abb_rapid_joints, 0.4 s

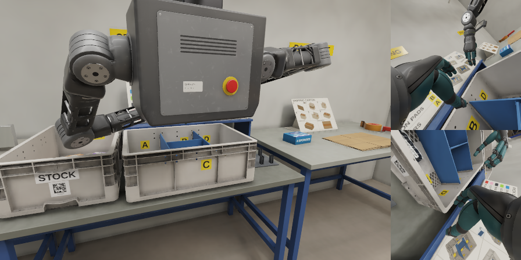R joints 17 99 -32 112 111 -36 -96, 495 -447 294, 59 -26 -76, 8 96 -27, 70, tips 15 4 125, 24 89 125, 6 90 126, -10 40 66. L joints 42 21 -72 112 5 -31 34, 451 -181 299, 43 -53 -73, -30 68 -67, 78, tips 15 -1 124, 21 -93 126, 4 -93 125, -12 -94 122. Torso joints 388. Base. Camera -525 239 497, 88 -41 -25, -42 -91 1
T_ROB_R: MoveAbsJ [16.6,99.1,-31.9,112.4,111.2,-35.8,-95.8], vmax, fine, tool0;
T_ROB_R: g_MoveTo 70.1;
T_ROB_R: Set_thumb [14.5,4.2,124.7];
T_ROB_R: Set_index [24.0,89.0,125.1];
T_ROB_R: Set_middle [6.1,89.6,125.5];
T_ROB_R: Set_ring [-10.1,40.4,66.0];
T_ROB_L: MoveAbsJ [42.1,21.1,-71.5,112.0,5.3,-30.6,34.2], vmax, fine, tool0;
T_ROB_L: g_MoveTo 77.7;
T_ROB_L: Set_thumb [14.7,-0.7,124.2];
T_ROB_L: Set_index [20.8,-93.4,125.6];
T_ROB_L: Set_middle [3.7,-93.4,125.2];
T_ROB_L: Set_ring [-12.1,-94.2,121.9];
Set_torso [387.5];
Set_base [0.0,0.0,0.0];

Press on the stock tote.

T_ROB_R: MoveAbsJ [16.5,98.8,-31.7,112.4,110.8,-35.9,-95.5], vmax, fine, tool0;
T_ROB_R: Set_thumb [14.6,4.3,124.7];
T_ROB_R: Set_index [24.0,89.5,125.9];
T_ROB_R: Set_middle [6.1,89.8,125.5];
T_ROB_R: Set_ring [-10.1,40.6,65.8];
T_ROB_L: MoveAbsJ [29.1,28.5,-58.0,111.4,-6.9,-15.8,35.9], vmax, fine, tool0;
T_ROB_L: g_MoveTo 77.9;
T_ROB_L: Set_index [20.8,-93.7,124.8];
T_ROB_L: Set_middle [3.7,-93.6,125.2];
T_ROB_L: Set_ring [-12.1,-94.4,121.9];
Set_base [0.1,0.0,0.0];
